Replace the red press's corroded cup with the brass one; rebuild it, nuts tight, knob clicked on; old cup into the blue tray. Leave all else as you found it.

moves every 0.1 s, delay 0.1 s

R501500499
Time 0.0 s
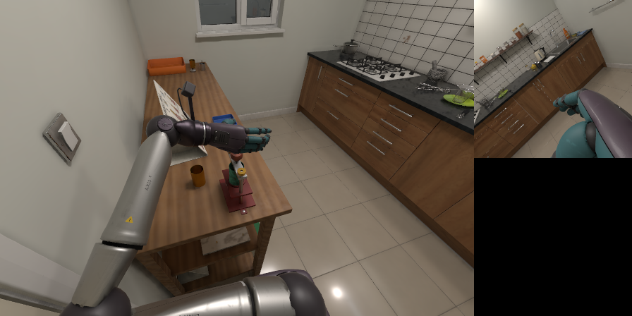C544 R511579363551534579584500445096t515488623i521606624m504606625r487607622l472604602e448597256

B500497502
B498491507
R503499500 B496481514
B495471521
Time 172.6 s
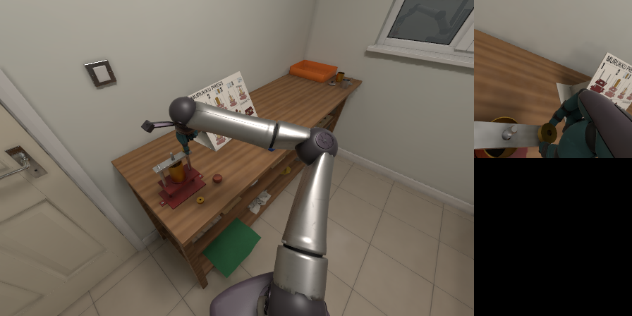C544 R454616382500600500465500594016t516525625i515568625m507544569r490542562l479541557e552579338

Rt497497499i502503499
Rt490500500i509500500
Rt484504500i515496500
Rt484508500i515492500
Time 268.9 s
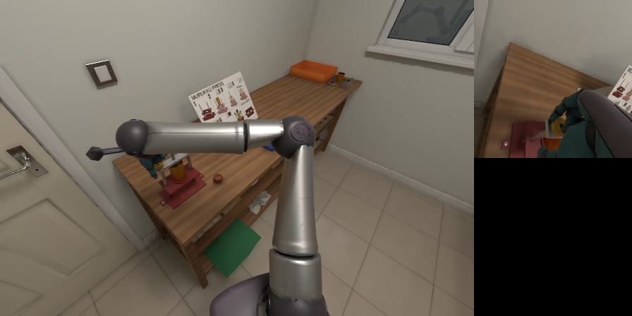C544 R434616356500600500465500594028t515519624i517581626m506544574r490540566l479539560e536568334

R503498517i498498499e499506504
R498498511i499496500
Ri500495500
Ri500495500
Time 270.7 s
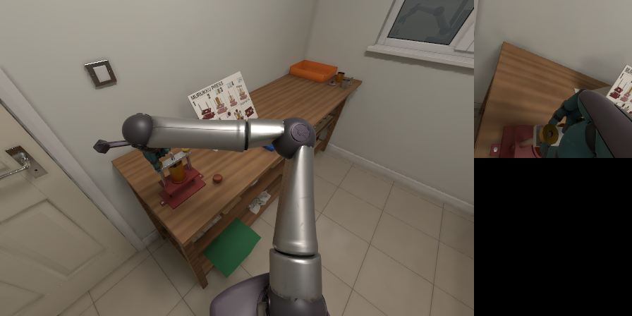C544 R434616361500600500465500594013t515527624i516566625m506544571r490540563l479540556e535569335

Ri501487496m500500497r500500497l500500498
Rm500500497r500500497l500500498
hold
Rm500500497r500501497l500501498
hold
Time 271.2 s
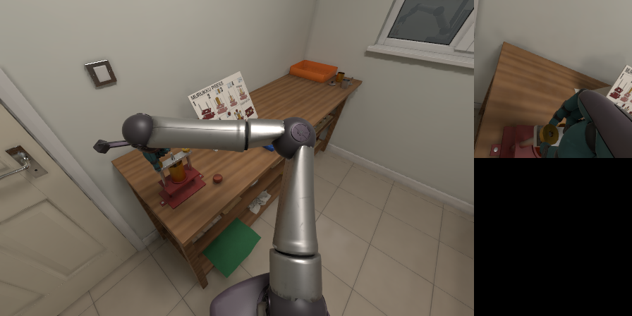C544 R434616361500600500465500594014t515526624i515566625m506544567r490540559l479540554e535569335

Rt502514497m500500497r500501498l500501498
hold
Rm500501498r499501499l500501498
hold
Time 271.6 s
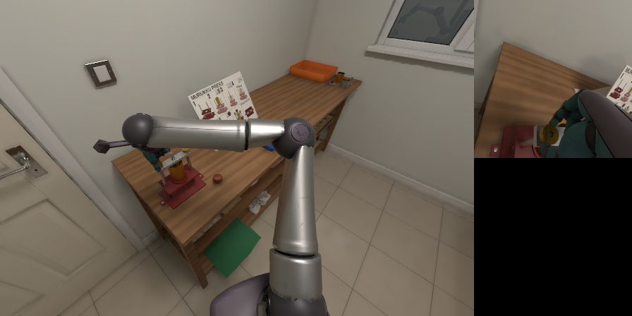C544 R434616361500600500465500594014t515527624i515566625m506545563r490542556l478542551e535569335

hold
Rr500501499
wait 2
Rt501509498i502491498m500500501r500499501l500500501
Rt500497500i500503500m500500502r500499502l500499502
Rt498495500i501505500m500500503r500499503
Rt493497500i506503500m500500503r500500503l501499502
Rt487502500i513498500
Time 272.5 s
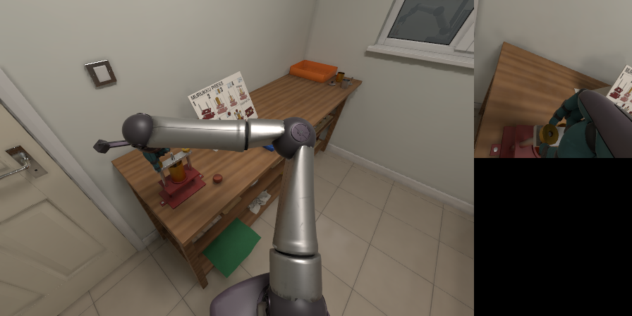C544 R434616361500600500465500594019t514523624i516569625m506545566r490541559l478541553e535569335

Rt485507500i515493500m500500502r500500502l501500502
Rt489508500i510492500l500500501
Rt498510500i502491499l500500501
Rt507513499i495488497m500500501r500500501
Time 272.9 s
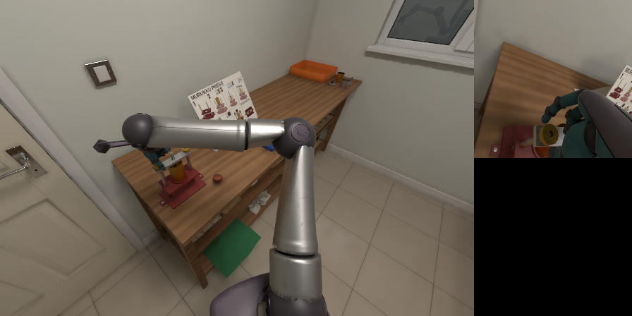C544 R434616361500600500465500594009t498529624i532563625m506545568r490541561l478540555e535569335

Rt512515498i492486495
Rt513509499i493489496m500500501
Rl500500501
Rt513509499i494489496r500500501
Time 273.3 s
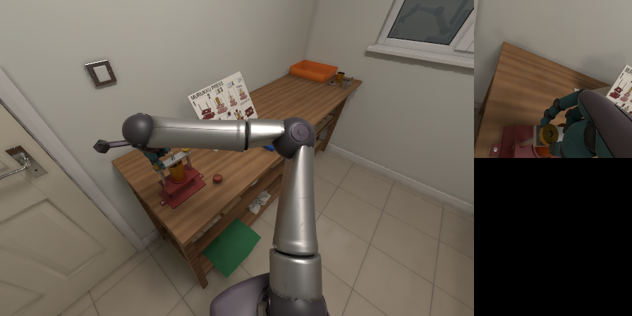C544 R434616361500600500465500594005t501533624i529560625m506545569r490541562l478540555e535569335

Rt513510497i493489495m500500501
Rt514511497i492489495
Rt514512496i492488495
Rt514514496i494487495
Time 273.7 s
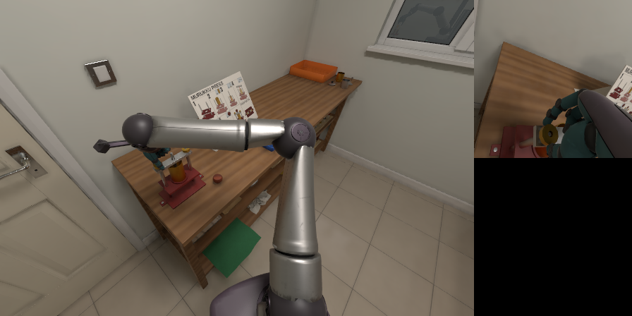C544 R434616361500600500465500594011t506528625i523563625m506545570r490541563l478540556e535569335

Rt512516495i496486495
hold
Rt503500500i497501500
Rt501496500i498504500
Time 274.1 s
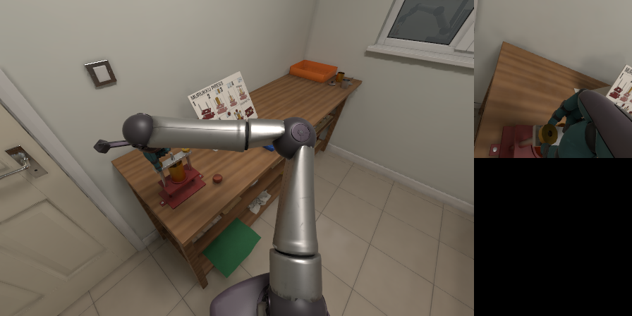C544 R434616361500600500465500594014t514526625i516566625m506545570r490541563l478540556e535569335

Rt501496500i500505500
Rt497497499i504503499
Rt489501500i510499500
Rt484505500i514494500
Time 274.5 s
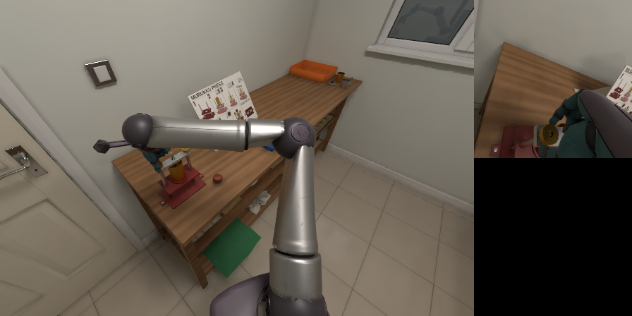C544 R434616361500600500465500594020t513522624i518570625m506545570r490541563l478540556e535569335

Rt486508500i513492500
Rt494509499i506492499
Rt505512499i498489498
Rt511515498i493486496
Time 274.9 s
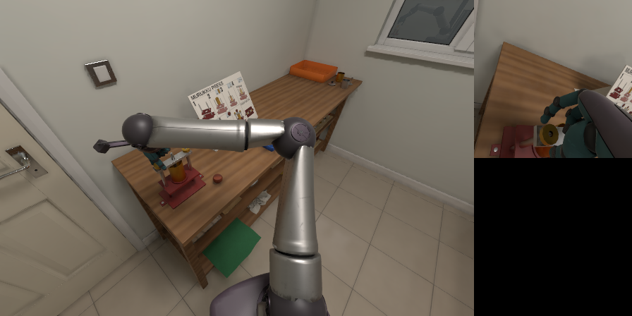C544 R434616361500600500465500594007t498531624i532561624m506545570r490541563l478540556e535569335

Rt513510500i493489497
hold
Rt512509499i493490496
Rt513510497i493489495
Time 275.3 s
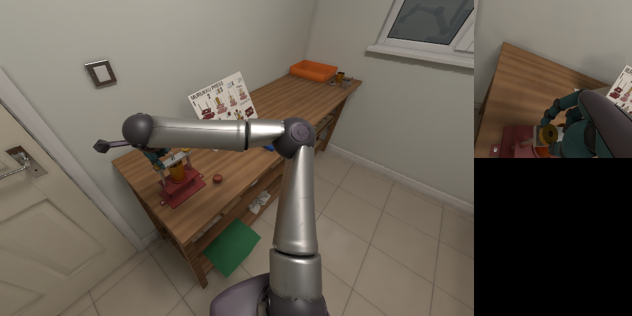C544 R434616361500600500465500594006t502532625i528560625m506545570r490541563l478540556e535569335

Rt514511497i493489495
Rt514512496i493488495
Rt513513496i493488495
Rt512515495
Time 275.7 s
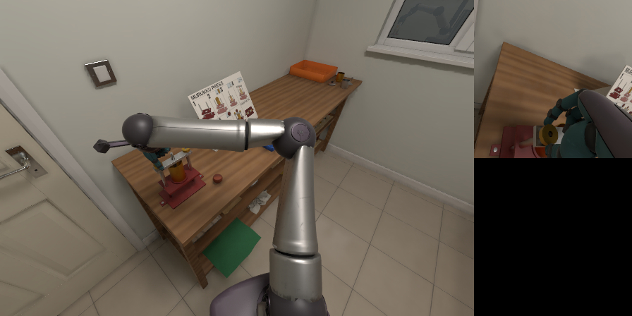C544 R434616361500600500465500594012t508528625i522564625m506545570r490541563l478540556e535569335

Rt511516495i497486495
Rt504500500i497501500
Rt502498500i498503500
Rt500496500i499505500
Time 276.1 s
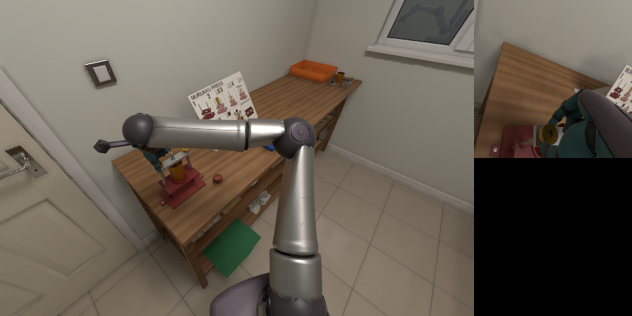C544 R434616361500600500465500594015t515525625i516567625m506545570r490541563l478540556e535569335

Rt498497500i502503500
Rt492499500i508501500
Rt486503500i513496500
Rt484507500i514493500
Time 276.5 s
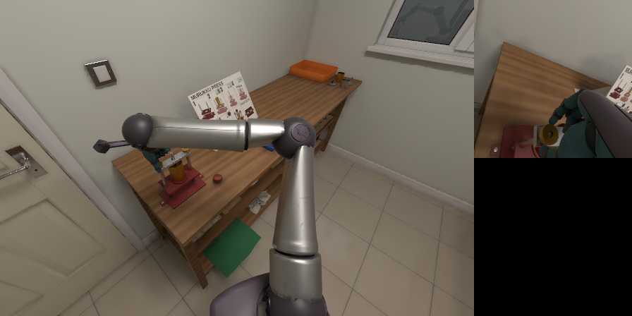C544 R434616361500600500465500594020t510523625i521570625m506545570r490541563l478540556e535569335

Rt490509499i509492499
Rt501511499i501490499
Rt509514499i494487497
Rt512514498i492485496
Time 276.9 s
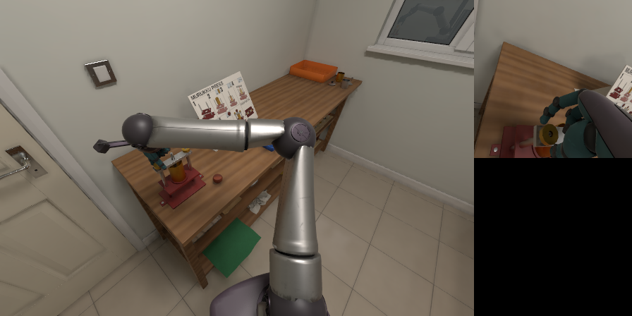C544 R434616361500600500465500594004t499533624i531559625m506545570r490541563l478540556e535569335

Rt513509499i493489496
Ri493490496
Rt513509498
Rt513510497i493489495
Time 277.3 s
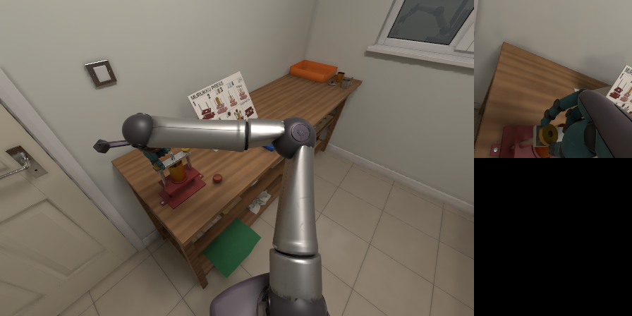C544 R434616361500600500465500594006t502531625i528560625m506545570r490541563l478540556e535569335

Rt513512497i493489495
Rt513513496i493488495
Rt512514496i494487495
Rt512515495i496486495
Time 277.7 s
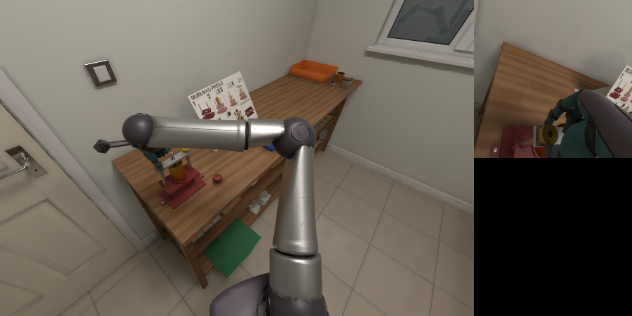C544 R434616361500600500465500594013t510527625i519564625m506545570r490541563l478540556e535569335

hold
Rt503499500i498502500
R501499499t500496500i498505500
Ri499505500
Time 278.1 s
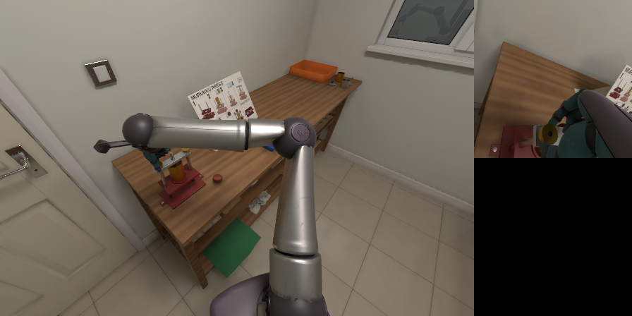C544 R434616361500600500465500594015t515525625i516567625m506545570r490541563l478540556e535569335

Rt495498499i505502499
Rt488501500i512498500
Rt484506500i515494500
Rt486508500i512493500
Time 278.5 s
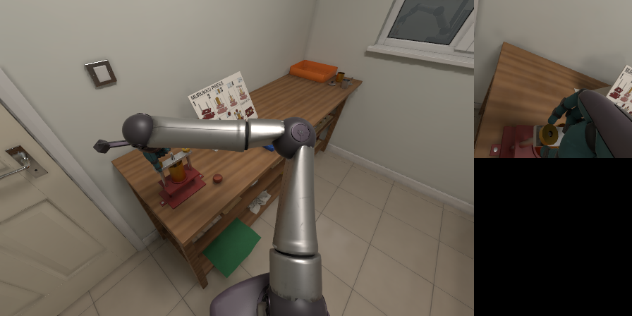C544 R434616361500600500465500594018t506523625i524569625m506545570r490541563l478540556e535569335

Rt496510499i504491499
Rt506513499i496488498
Rt512515498i492485496
Rt514509500i493489497
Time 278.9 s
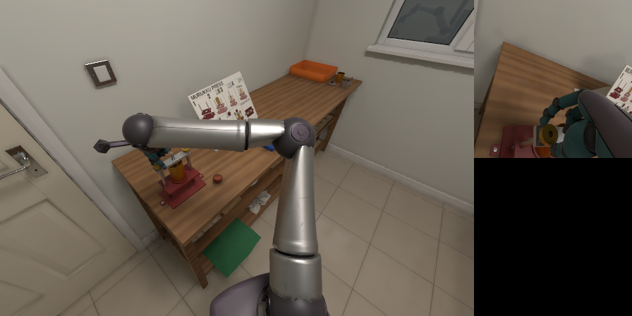C544 R434616361500600500465500594003t499534624i530559625m506545570r490541563l478540556e535569335

Rt513508499i493490496
Rt513508499
Rt513510497i493489495
Rt513511497i493489495
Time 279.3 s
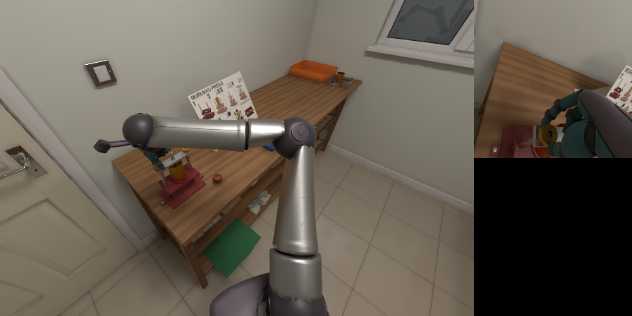C544 R434616361500600500465500594007t503531625i528561625m506545570r490541563l478540556e535569335

Rt513512496i493488495
Rt513514496i494487495
Rt512515495i495486495
hold
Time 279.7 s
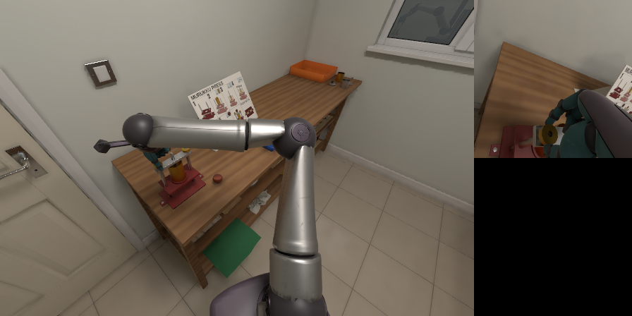C544 R434616361500600500465500594013t510527625i520564625m506545570r490541563l478540556e535569335

Rt504500500i497501500
Rt502497500i498504500
Rt502496500i499505500
Rt498497499i503503499
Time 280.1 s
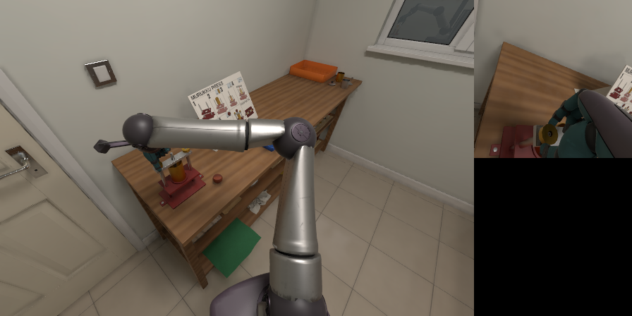C544 R434616361500600500465500594017t515524625i515568625m506545570r490541563l478540556e535569335

Rt491500500i509500500
Rt485504500i514496500
Rt485508500i514493500
Rt492509500i507492500
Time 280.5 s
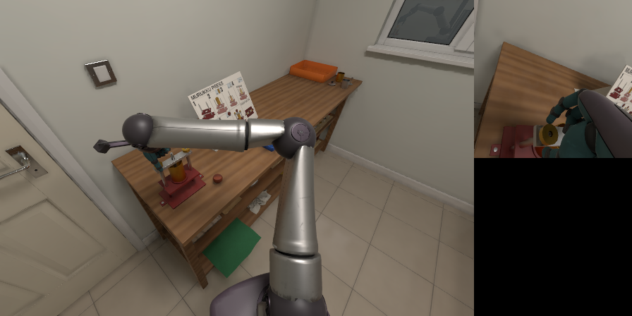C544 R434616361500600500465500594014t500526625i530566625m506545570r490541563l478540556e535569335

Rt502511499i499489498
Rt510514498i493486496
Rt512514498i492486495
Rt513509500i493489497
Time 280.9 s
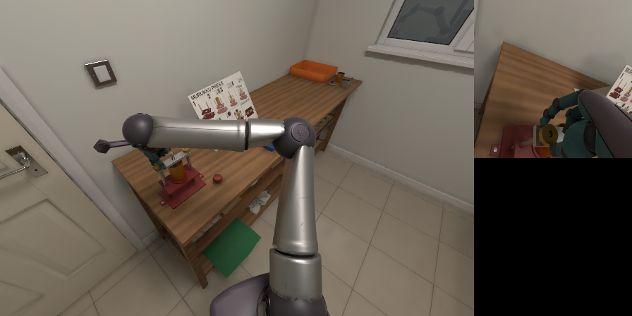C544 R434616361500600500465500594003t500534624i530559625m506545570r490541563l478540556e535569335

Ri493489496
Rt513509499
Ri494489495
Rt514510498i494489495
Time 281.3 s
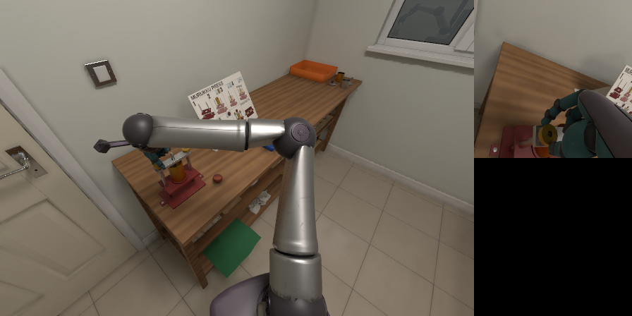C544 R434616361500600500465500594006t501532624i528561625m506545570r490541563l478540556e535569335

Rt514510497i494489495
Ri494488495
Ri495488495
hold
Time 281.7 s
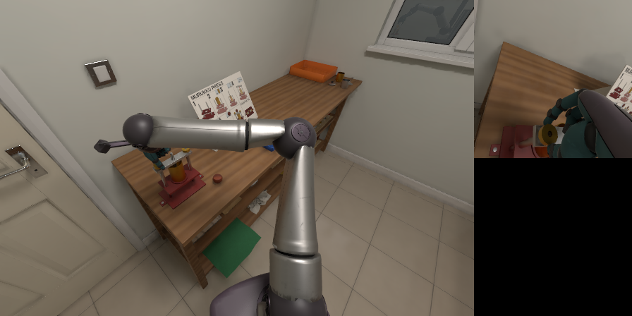C544 R434616361500600500465500594009t504530624i524563625m506545570r490541563l478540556e535569335

Rt502497500i500503500
Rt501494500i502505500
Rt500495500
Rt496499500i504501500
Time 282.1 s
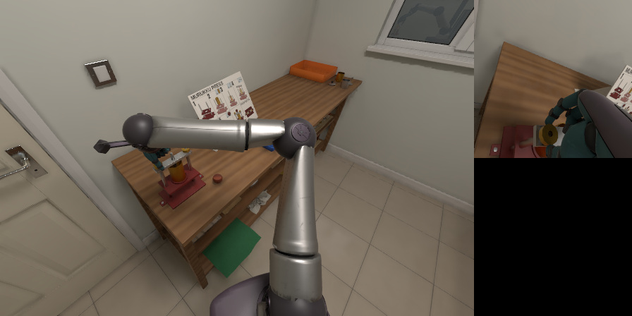C544 R434616361500600500465500594016t505525624i524568625m506545570r490541563l478540556e535569335

Rt494503500i507497500
Rt493505500i508495500
Rt496506501i505494500
Rt501508500i499492499
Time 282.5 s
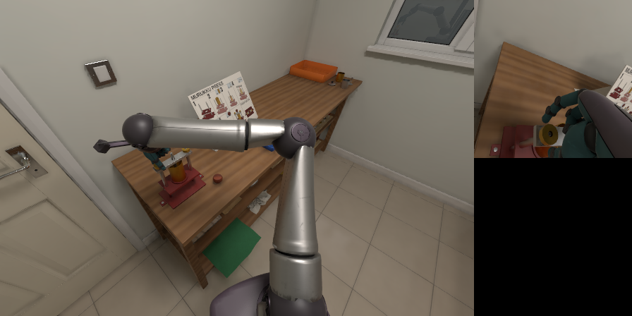C544 R434616361500600500465500594011t498528624i532564625m506545570r490541563l478540556e535569335

Rt508512499i493488497
Rt512514498i492486496
Rt513509500i493489497
hold
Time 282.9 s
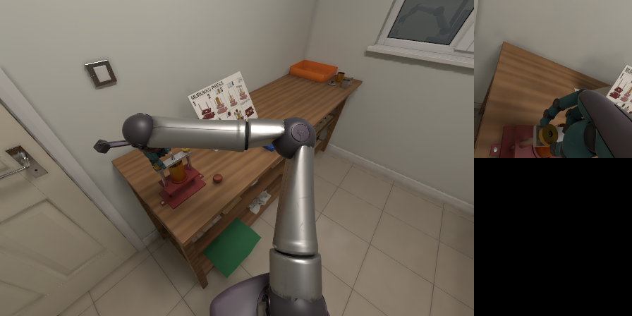C544 R434616361500600500465500594003t500534624i530559625m506545570r490541563l478540556e535569335

Ri494490496
Rt512509499
hold
hold
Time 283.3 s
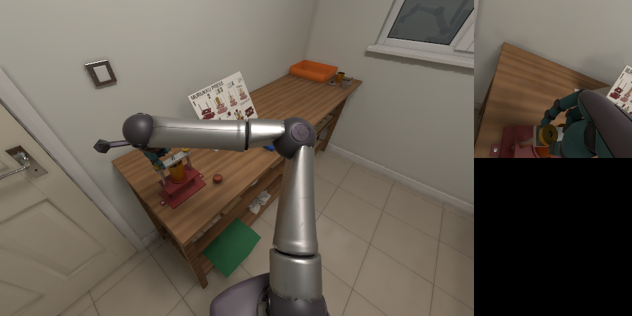C544 R434616361500600500465500594005t501533624i529560625m506545570r490541563l478540556e535569335

Ri494489496
hold
Ri495489496
Rt509512497i496488495
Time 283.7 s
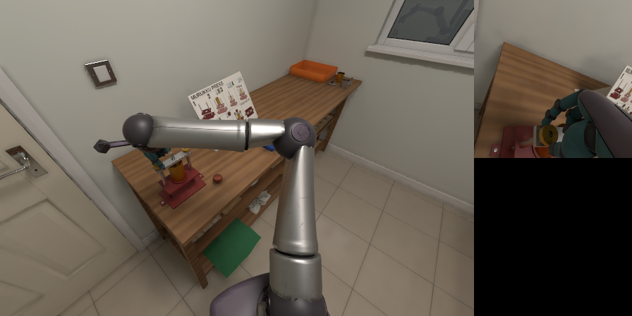C544 R434616361500600500465500594006t501532624i527560625m506545570r490541563l478540556e535569335

Rt504505499i499495498
Rt499497500i503503499
Rt498495501i502505500
Rt502493500i499506500
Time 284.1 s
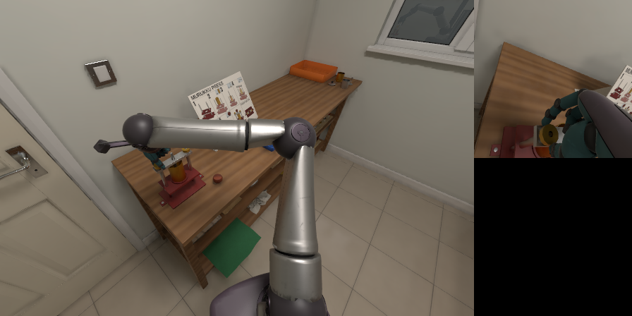C544 R434616361500600500465500594009t500530624i530563625m506545570r490541563l478540556e535569335

Rt508493500i493507500
Rt513494500i488505500
Rt512496500i488503500
Rt499501500i500500501m500500501
